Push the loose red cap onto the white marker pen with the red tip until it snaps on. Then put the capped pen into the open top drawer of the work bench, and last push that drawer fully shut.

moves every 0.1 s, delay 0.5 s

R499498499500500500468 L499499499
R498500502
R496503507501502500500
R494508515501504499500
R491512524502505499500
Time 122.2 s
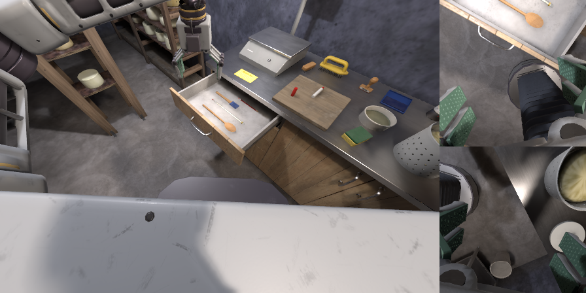C559 R659562286500600499600500496112e633521189 L482576362499600499600501495112e394532316

R488516533503506499500
R487520539503507498500
R487522541503508498500
R486522541503509499500
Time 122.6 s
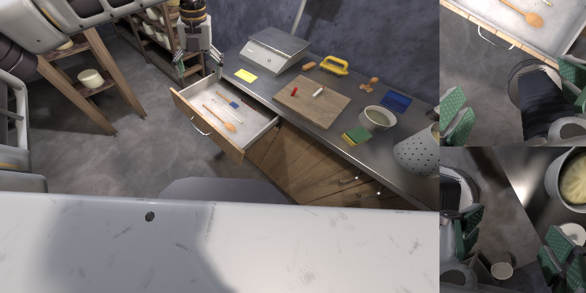C559 R658563288500600500600500494080e634521190 L482576363499600499600501496112e394532316

R486522541504509499500
R485522542504508498500
R485522542503508498500
R486522542503509498500
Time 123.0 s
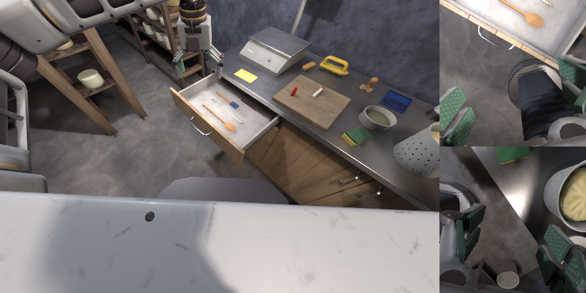C559 R653572304502600503599498484080e640523200 L482576363499600499600501496112e394532316

R486522542504509498500
R486522542504508498500
R486520542504508498500
R486517541504508498500
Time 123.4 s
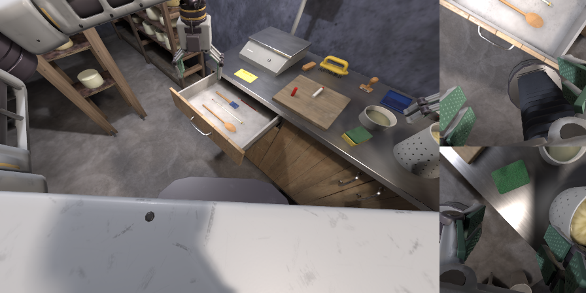C560 R647583322505600507596497472080e647529215 L482576362499600499600501495112e394532315

R486515543504509498500
R486513544503509498500e488535548
R485512545503509498500
R484511546504509498500
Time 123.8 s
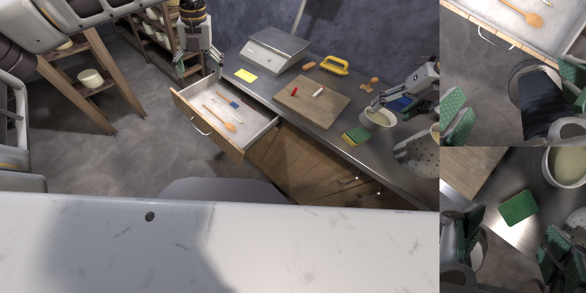C560 R641593341508599510591497459080e651544233 L482576362499600499600501496112e394532315

R484512546504510498500
R485512545504509497500
R485512546504509497500 L499498498
R485512545504509497500
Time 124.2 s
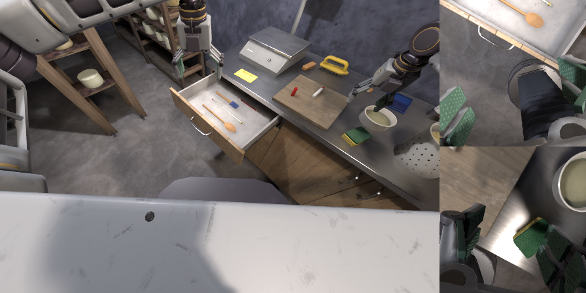C560 R635600361511598513585497447080e648561253 L482576362499600499600501496112e394532315

R486510542504509498500
R488508537504507498500
R491506529503506498500
R493504518502504498500
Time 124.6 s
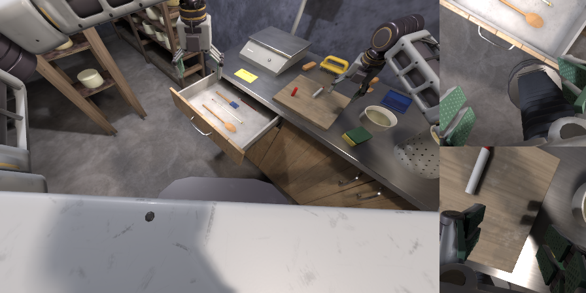C560 R629606382516597516576498435080e638571272 L482576362499600499600501496112e394532315

R496500509502502499500
hold
hold
hold
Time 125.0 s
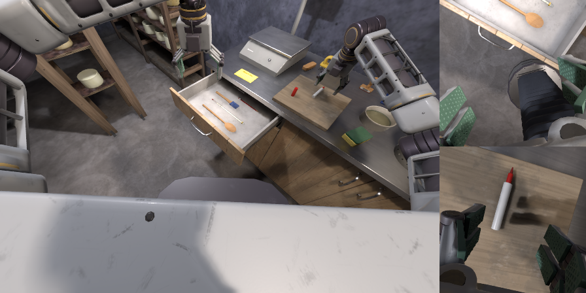C560 R623612400520596518568500426080e626574289 L482576362499600499600501496112e394532315

hold
hold
hold
R498497498
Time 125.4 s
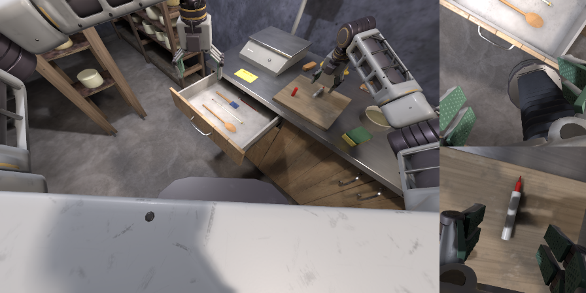C560 R622613404522596519565500424080e622574293 L482576362499600499600501496112e394532315

R498496498
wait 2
R499498499
R499498499500500500460
R502499502
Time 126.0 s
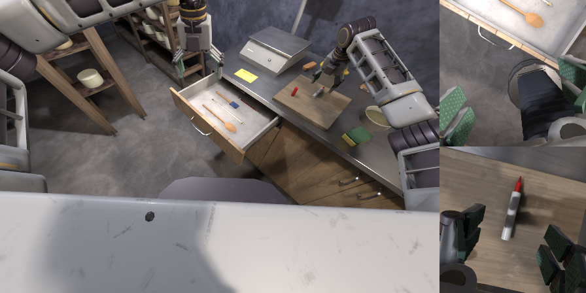C560 R622613404522596519565500424080e622574293 L482576362499600499600501496112e394532315

R506501506
R513504512500499500500
R518507518500498500500
R520509520500498499500
R518511517501498499500
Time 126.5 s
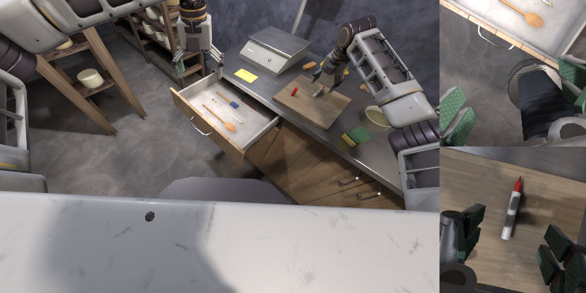C560 R622612404522596519565500424079e622574293 L482576362499600499600501495112e394532315

R512512511
R506513505
R501510501
R500507498
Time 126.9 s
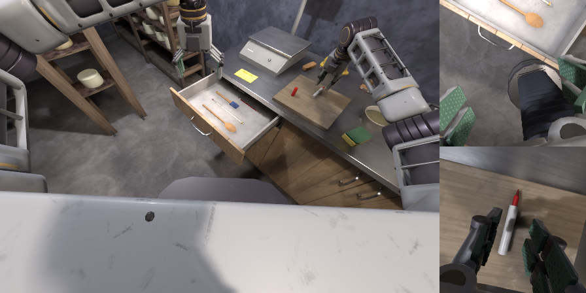C560 R628615410521596519567500425040e617572298 L482576362499600499600501496112e394532315

R499503498
hold
hold
hold
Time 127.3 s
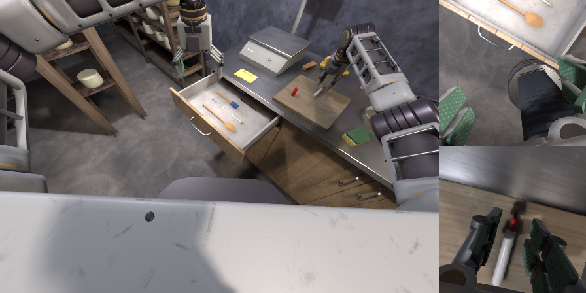C560 R634621416521596519568500427040e611570303 L482576362499600499600501496112e394532314

hold
hold
R498497497
hold
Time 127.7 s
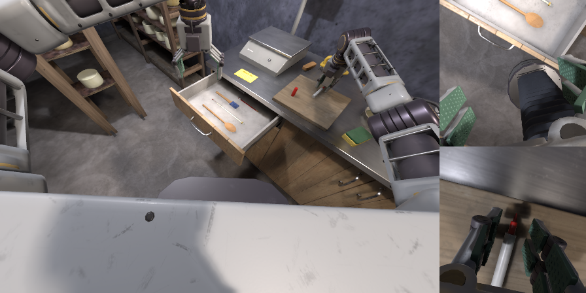C560 R634624416521596520568500427040e610571303 L482576362499600499600501496112e394532315

hold
R499498498
R499500498
R499502498
R499503498
R499503498
R499504498
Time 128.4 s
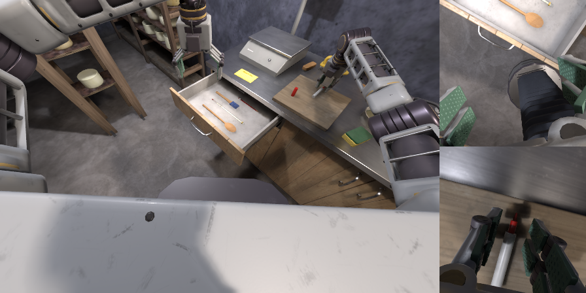C560 R634623416521596520568500426040e611571303 L482576362499600499600501496112e394532315

R499504498
R498503498
R498498498
hold
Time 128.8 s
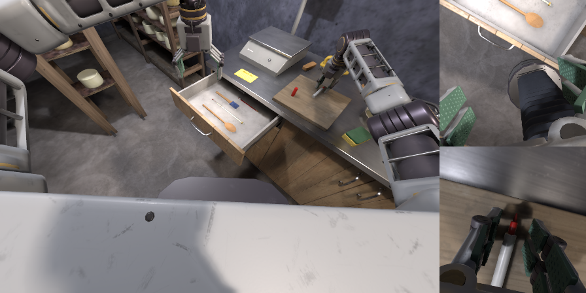C560 R634625416521596520568500427040e610572303 L482576362499600499600501496112e394532315

hold
hold
hold
hold
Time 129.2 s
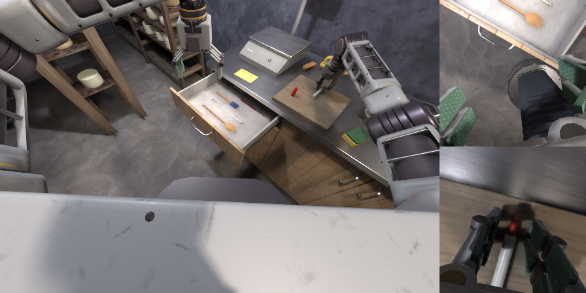C560 R634626416521596520568500427040e610572304 L482576362499600499600501496112e394532315

R499497498
R499496498500500500490
R499496498500499500460
hold
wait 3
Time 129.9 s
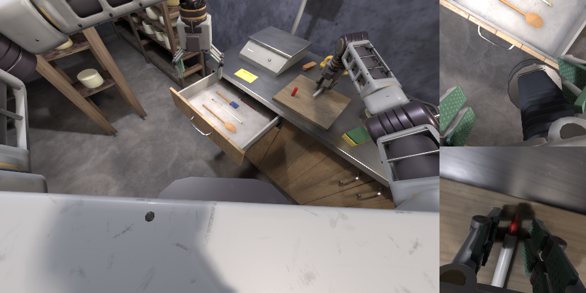C560 R634626416521596520568500427040e610572303 L482576362499600499600501496112e394532315

hold
hold
R498495498 L504500500500500498460
R498491498 L511502503500501495460
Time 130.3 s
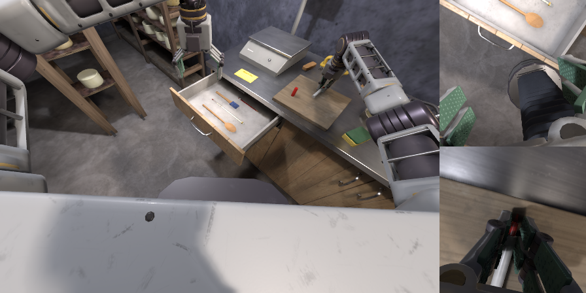C560 R634626416521596520568500427015e610572303 L482576362499600499600501496112e394532315

R499483498 L521505506501501492460
R499477498 L529507509501501489460
R496471498 L537509511501502486472
R492468497500499501500 L542510513501502483500
R485471495501496501500 L544511514501502482500
R478476493502493502500 L545511514501502482500
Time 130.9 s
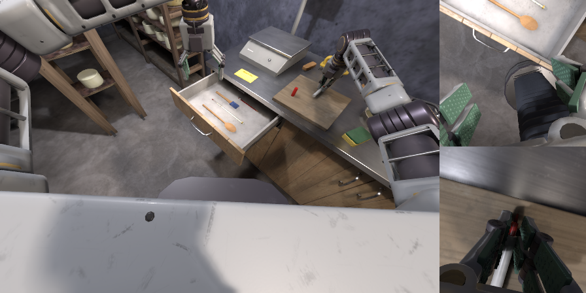C560 R634624416521596520569500427015e610572303 L486577363504600499600496495093e395533315

R469484491503491503500 L545511513502502482500
R463488490503489504500 L545511513502502482500e520521508
R460492489503488505500 L544510514501502482500
R458492489503488505500e506507492 L545511514501502482500
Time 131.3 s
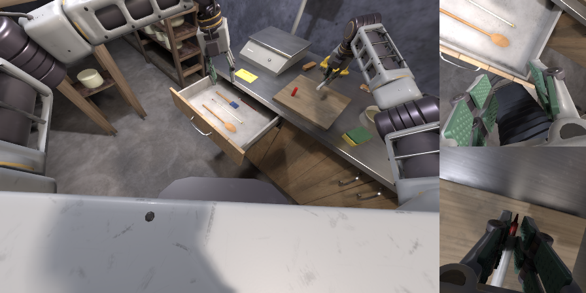C560 R632612415520596521570501428015e612569303 L504582369526597499596474492055e401539319

R458493489503488505500 L545511514502502482500
R458492490503488505500 L544510514502502482500
R458492490504488505500 L544511514502502482500
R458493490504488505500 L544510514502502482500
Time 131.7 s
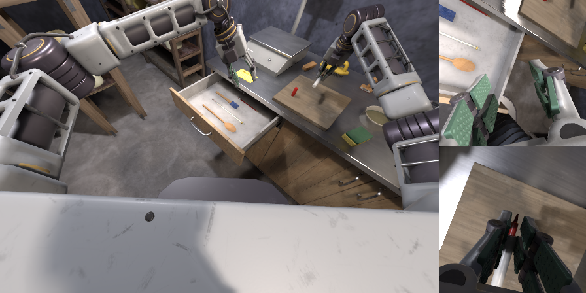C560 R618606412512595527579507439015e617572298 L524587375550587499586451489055e408548322

R463494490503489504500 L539509512501501483500
R468494491502490504500 L533508510501501486500
R477495494502493503500 L522505507501501490500
R484496496501496502500 L514502504501500493500
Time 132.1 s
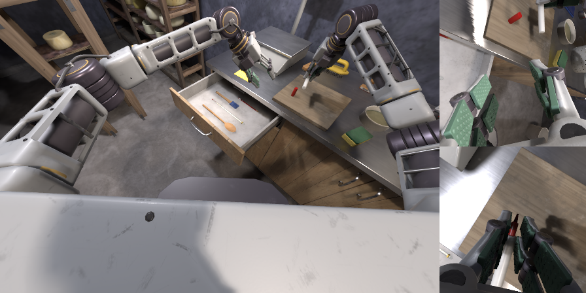C560 R600603407501594533588515455015e621576293 L544593382570571498570430485055e420559324

R492497497 L506499501
hold
R499498499
hold
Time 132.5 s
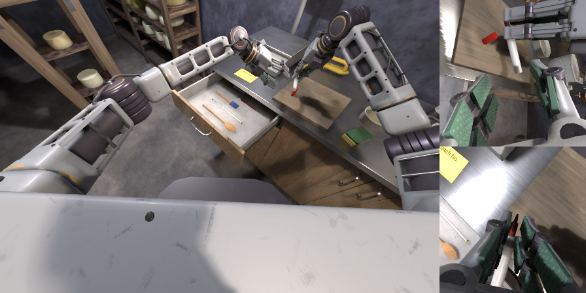C560 R585601403489592537593522470015e621579291 L560597387584554496553417483055e434571323

hold
hold
L498498498
R499499500 L497497497
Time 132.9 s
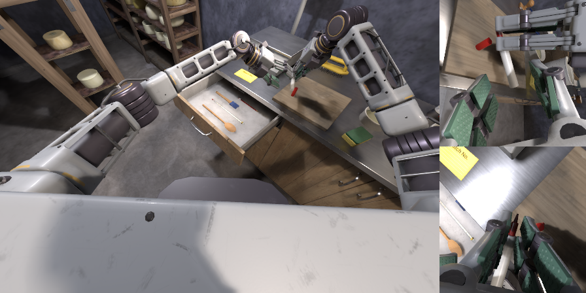C560 R583601403488592537593524472015e621580291 L563598388586550497549415483055e438573323

hold
R499498499
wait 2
L502500498500500500489
L505503498501501500500
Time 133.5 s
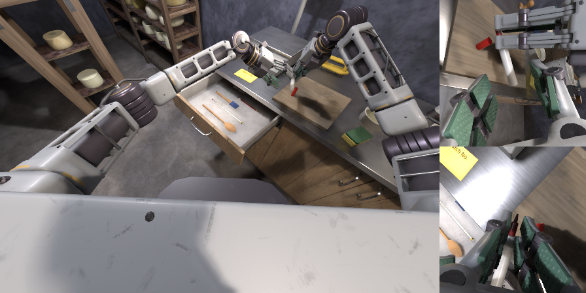C560 R583601403488592537593524472015e621580291 L563597388586550497549415482055e437573323

L509508497
L513510497501501500500
L515510497
L515509497500501499500
L513508498
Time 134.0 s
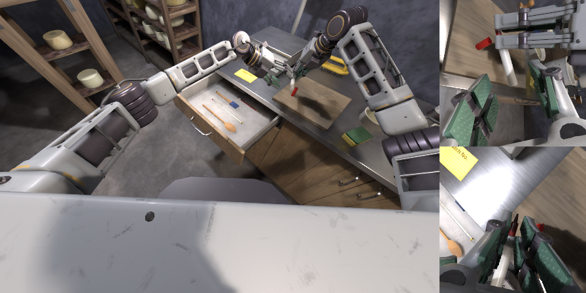C560 R583601403488592537593524472015e621580291 L564598388586550497549415482047e438573323

L511506498
L507503498
L504501498
L501500498
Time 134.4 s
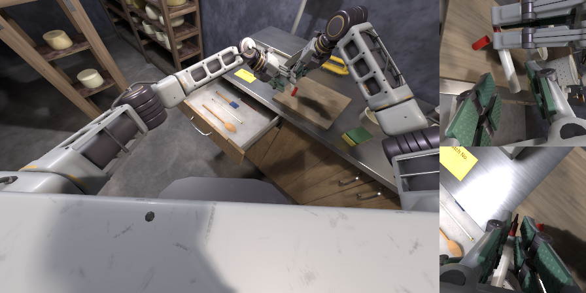C560 R583601403488592537593524472015e621580291 L570603387586550496549415481044e444575322

hold
hold
L498498498501500500460
L499498498501500500460
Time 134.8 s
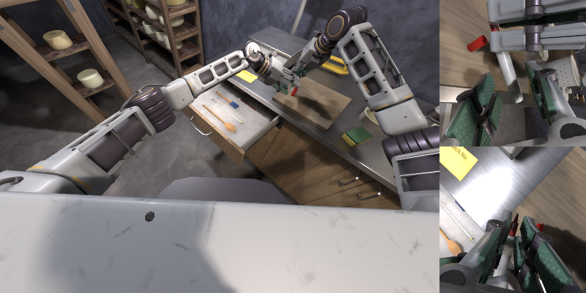C560 R583601403488592537593524472015e621580291 L575606387587550495548414481044e451575321

L499498498500500500460
L499498498500500500471
hold
hold
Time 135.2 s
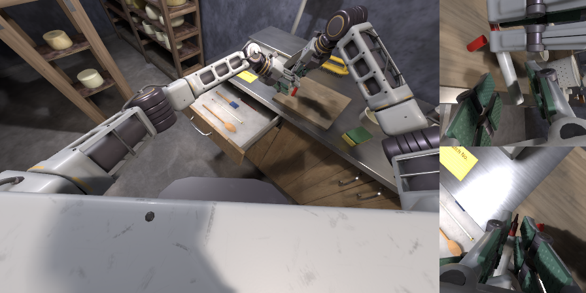C560 R583601403488592537593524472015e621580291 L575607387587550495548414480044e451575320

R499498499500499500500 L498497498500500500500
hold
hold
hold
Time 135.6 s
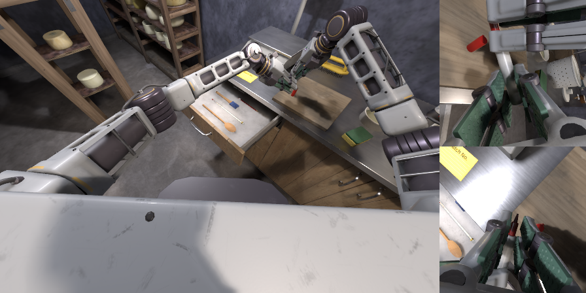C560 R583601403488592537593524472015e621580291 L576607387587550495548415480015e451575320

R499499498501500500525
hold
R499498499
hold
R499495498
R500490498
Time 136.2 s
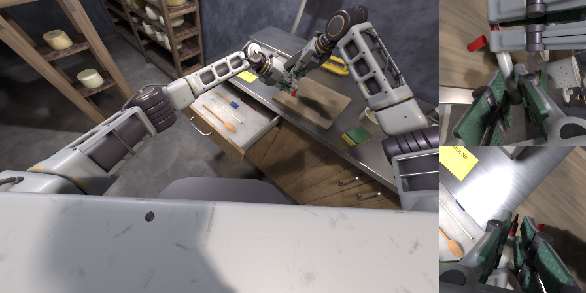C560 R583601403487592537593524473015e621580291 L576607387586550496548415481015e451575320

R502484497500499499500
R504480496499498499500
R506481496498496498530 L498498498
R507487497498493497500 L497498498501500500500
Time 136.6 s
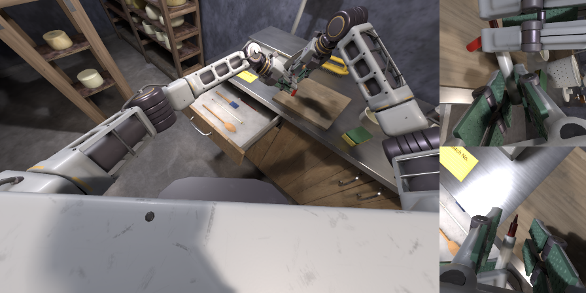C560 R583601403487592538593524473040e621580291 L575606387586550495548415480015e451575320

R507497498497490496500 L494499496503501501500
R507508499496488494500 L490499492505502502500
R507514499496486493500e497494505 L483499489508503502500
R507515499496485494500 L477500485512504503500
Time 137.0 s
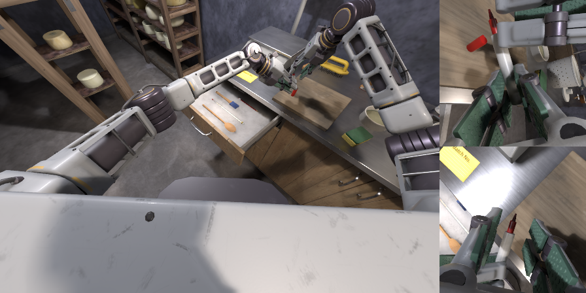C560 R584595402488592537594523474040e621578291 L575606387587550495548415480015e451575320

R507515499496486494500 L472501481514505504500
R506516499495486493500 L470500479515506504500
R507515498496486493500 L469501479516507504500
R506513498497488495500 L470502479516507505500
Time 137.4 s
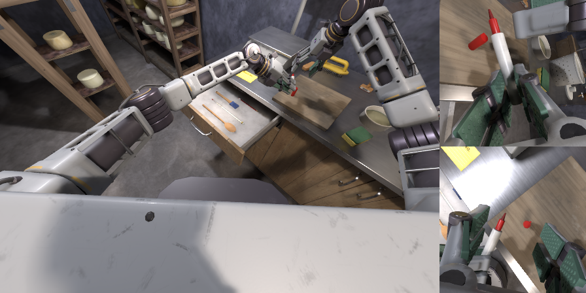C560 R588595402489595531598516487070e621575293 L573607386586552496549416476015e447576321

R505510499497491496500 L470501480516506505500
R503506499498494497500 L470501480516506505500
R501503499499497498500 L469501480516507505500e467491494
R499500499500499499500 L470501479516507505500
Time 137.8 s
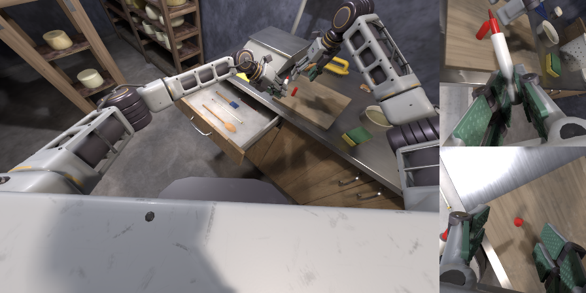C560 R591602402492597522599506509070e620573295 L562608378583556502551426456015e430576322

L470501479516506505500
L470501480516506504500
L470501480516506504500
L470502480517506505500
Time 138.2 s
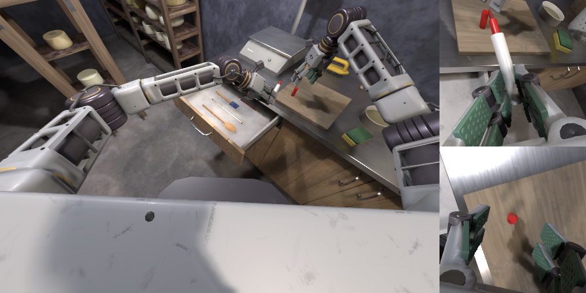C560 R594608403496599516597500523070e618573296 L549609370579561509551444435015e413574320

L472502481515506505500
L476501483513505504500
L481501486510504503500
L487500491507503502500
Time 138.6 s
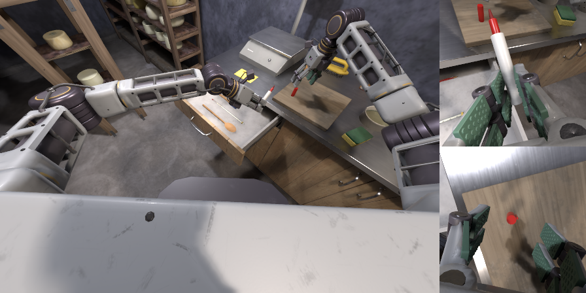C560 R594608403496599516597500524070e618573296 L536610361576563518547466419015e398571315

L492499495504502501500
hold
hold
hold
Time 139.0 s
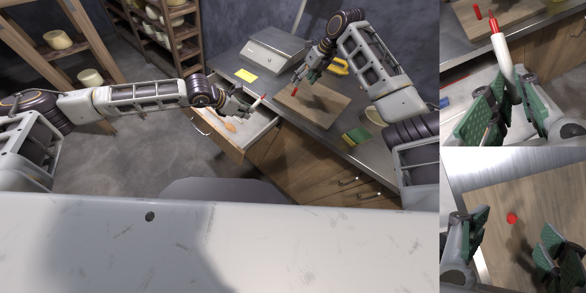C560 R594608403496599516597500524070e619573297 L525611353573563526542489410015e386569309

hold
R499499498500502500472
R498501499500506500500
R498504500500510500500
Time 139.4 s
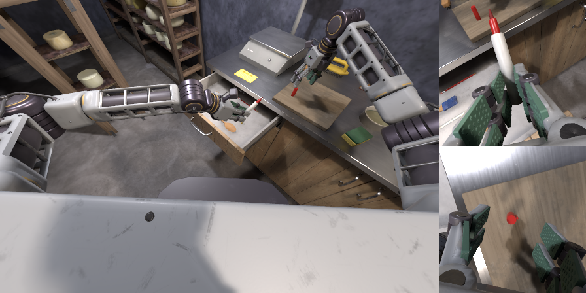C560 R594608403496599516597500524070e619573297 L521611351573562528539496408015e382568306

R498506501500514500500
R498507501500516500500
R497508501500517500500
R497508501500517499500
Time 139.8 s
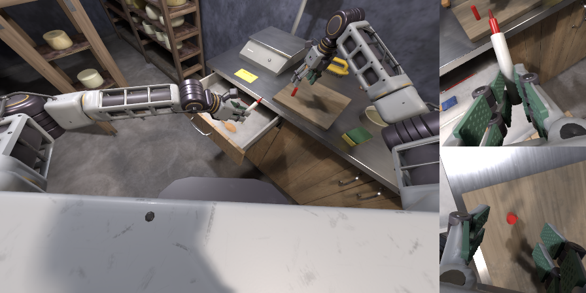C560 R594608403496599516597500523068e618573297 L521611351573562528539496408015e382568306

R497508501500517499500
R498510501500514500500
R498512501500510500500
R498514501500506500500
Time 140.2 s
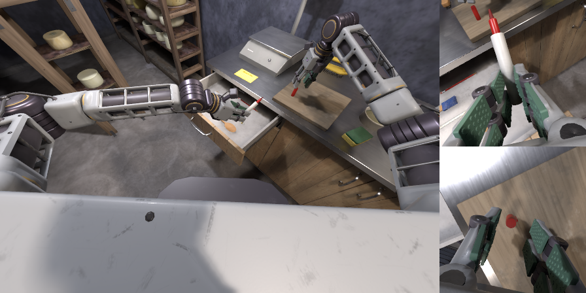C560 R594612404499599517600500503042e617575297 L521611351573562528539496408015e382568306

R499514501
R500511500501501500500
R500506499
R500502499
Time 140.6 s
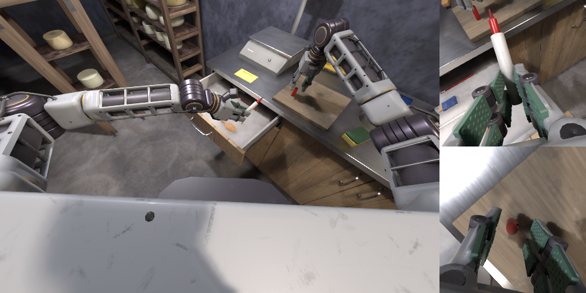C560 R593616405504599516598500479042e615577298 L521611351573562528539496408015e382568306

hold
hold
R499498499500500500460
R499498499500500500460
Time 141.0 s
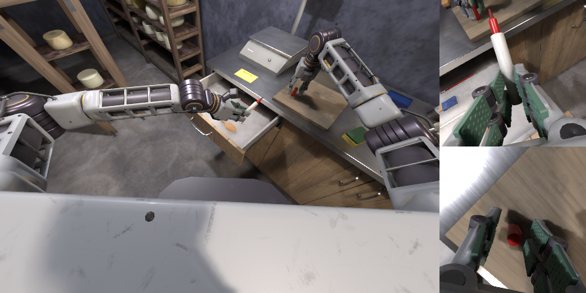C560 R593623406504599516596500473042e613580298 L521611351573562528539496408015e382568306

R499498498500500499460
hold
R500498499500500500500
hold
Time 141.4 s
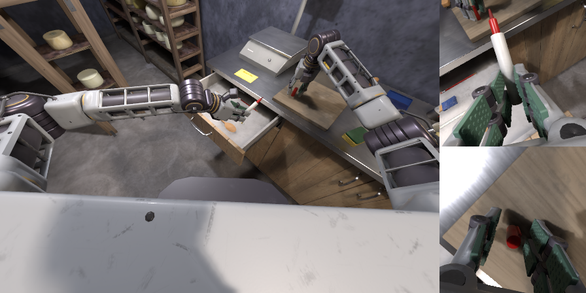C560 R593624406504599516596500473042e613580298 L521611351573562528539496408015e382568306

R499498499
hold
hold
R499495498
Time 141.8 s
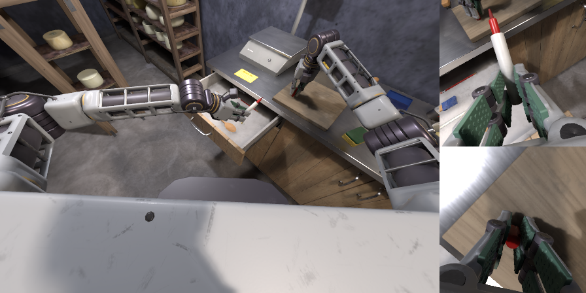C560 R593624406505599516596499473015e613580298 L521611351573562528539496408015e382568306

R499490498
R498482498500499501500
R496475496500499502500
R493470492499498504500e503489502
R488470487498496507500
R482474482498494511500
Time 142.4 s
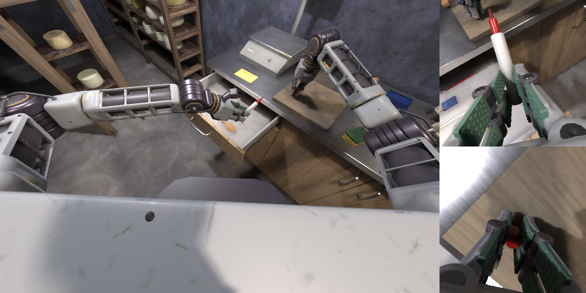C560 R593623406505599516596500473015e613580298 L521611351573562528539496408015e382568306

R478477478498493513500
R476480476497493515500
R474482475496492516500
R475482475497492516500
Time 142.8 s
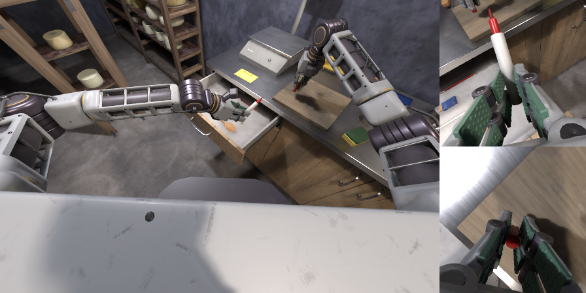C560 R591614404501599516597503475015e615577298 L521611351573562528539496408015e382568306

R475482475497492516500
R474482475497491516500
R474481475497491516500
R474481474497492516500
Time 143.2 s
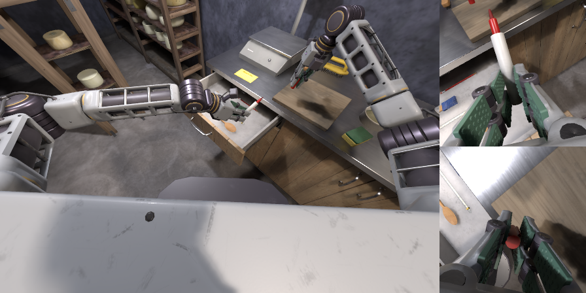C560 R583604395482598512597520484015e618577295 L521611351573562528539496408015e382568306

R474482474496492516500e499508496
R474482475496491516500e503501496
R474483475497492515500e503501496
R476486477498493513500e500507496
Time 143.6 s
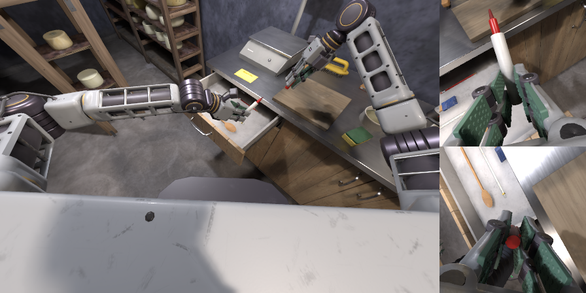C560 R572597385459591504591541494015e620581291 L521611351573562528539496408015e382568306

R477492480498494511500e496511497
R480498485498496508500
R484501489499498505500
R489503492
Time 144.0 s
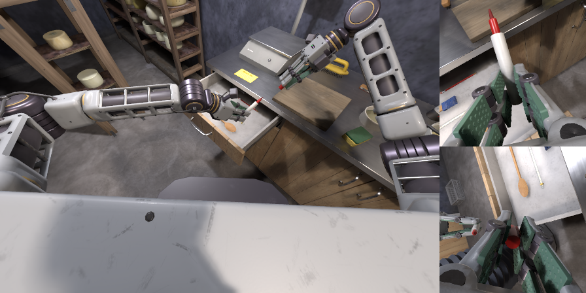C560 R561589374439579493579561503015e622584288 L521611351573562528539496408015e382568306

R493503495
R497501498
hold
R499499499
